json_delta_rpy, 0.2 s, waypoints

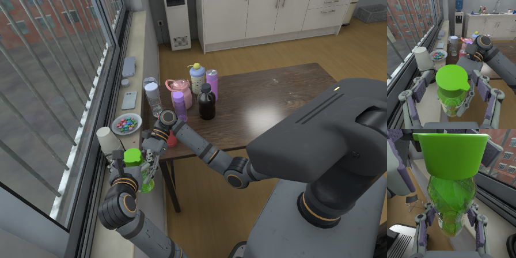R 537 69 228, -16 92 -35, 98 17 0, 58. L 547 52 319, 66 -67 -34, -71 -70 0, 90. Camera 104 240 865, 47 -51 -72, -79 -60 -8

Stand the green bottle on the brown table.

{"right": {"position": {"x": 0.0, "y": 0.4, "z": 0.7}, "rotation": {"roll": -0.1, "pitch": 0.3, "yaw": 0.0}, "grip": 0.46}, "left": {"position": {"x": -23.1, "y": 23.4, "z": 12.7}, "rotation": {"roll": 0.0, "pitch": 0.0, "yaw": 0.4}}}
